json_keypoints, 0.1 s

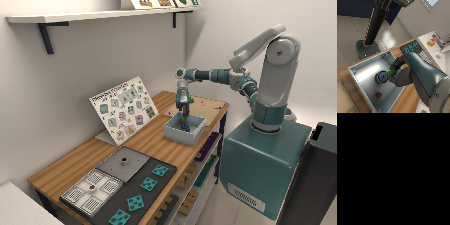R 544 -278 1019, -1 -1 -100, -65 76 0, 14, tips 15 33 124, 24 61 125, 6 61 125, -10 42 58, -22 41 52. Base. Camera -65 493 1565, 61 -63 -48, -73 -68 -3
{"arm": {"points": [545.5, -277.2, 1138.9, 554.7, -291.2, 1018.9, 533.0, -265.5, 1019.0], "thumb": [15.1, 32.6, 124.2], "index": [23.7, 61.4, 125.0], "middle": [6.1, 61.0, 124.9], "ring": [-10.4, 41.5, 57.8], "little": [-21.5, 40.8, 52.2]}, "base": [0.0, 0.0, 0.000]}

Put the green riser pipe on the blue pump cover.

{"arm": {"points": [546.2, -270.9, 1127.2, 551.1, -279.3, 1007.1, 537.7, -264.5, 1007.2], "thumb": [15.7, 37.9, 122.6], "index": [22.7, 58.8, 124.7], "middle": [6.1, 58.0, 123.8], "ring": [-10.6, 41.7, 57.7], "little": [-21.1, 40.8, 52.1]}, "base": [0.0, 0.1, 0.000]}
